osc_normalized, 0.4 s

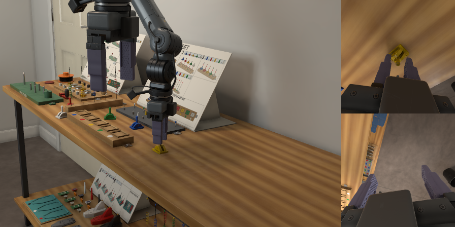R 522 -226 1100, 0 0 -100, 0 -100 0, 94. L 417 214 823, 0 0 -100, 7 -100 0, 30. Base. Camera 928 -904 1268, -38 88 -29, 92 40 2

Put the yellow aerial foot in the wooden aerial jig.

[0.000, 0.000, 0.000, 0.000, 0.000, 0.000, -1.00, -0.002, 0.000, -0.004, 0.000, 0.000, 0.000, 1.00, 0.000, 0.000, 0.000]
